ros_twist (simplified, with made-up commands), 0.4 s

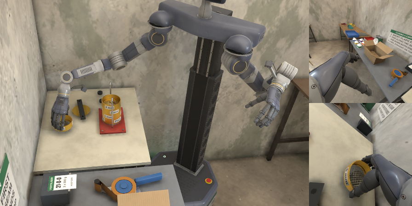R 540 -477 40, 7 -5 -100, 84 54 3, 96, tips 16 -11 123, 21 102 125, 4 101 125, -13 97 121, -27 93 108. L 278 391 380, 49 -50 -71, -78 -62 -11, 96, tips 15 12 123, 21 -106 124, 4 -106 125, -13 -107 122, -28 -104 102. Base. Camera 1347 600 1132, -68 -43 -59, -58 81 7

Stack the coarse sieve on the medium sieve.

right_twist: {linear: {x: 0.001, y: 0.000, z: 0.026}, angular: {x: 0.00, y: 0.00, z: 0.00}}
right_gripper: {position: 0.082}
right_thumb: {thumb_x: 0.000, thumb_y: 0.000, thumb_z: 0.000}
right_index: {index_x: 0.000, index_y: 0.003, index_z: 0.000}
right_middle: {middle_x: 0.000, middle_y: 0.000, middle_z: 0.000}
right_ring: {ring_x: 0.000, ring_y: 0.000, ring_z: 0.000}
right_little: {little_x: 0.000, little_y: 0.000, little_z: 0.000}
left_twist: {linear: {x: 0.000, y: 0.000, z: 0.000}, angular: {x: 0.00, y: 0.00, z: 0.00}}
left_gripper: {position: 0.096}
left_thumb: {thumb_x: 0.000, thumb_y: 0.000, thumb_z: 0.000}
left_index: {index_x: 0.000, index_y: 0.000, index_z: 0.000}
left_middle: {middle_x: 0.000, middle_y: 0.000, middle_z: 0.000}
left_ring: {ring_x: 0.000, ring_y: 0.000, ring_z: 0.000}
left_little: {little_x: 0.000, little_y: 0.000, little_z: 0.000}
cmd_vel: {linear: {x: 0.000, y: 0.000}, angular: {z: 0.000}}
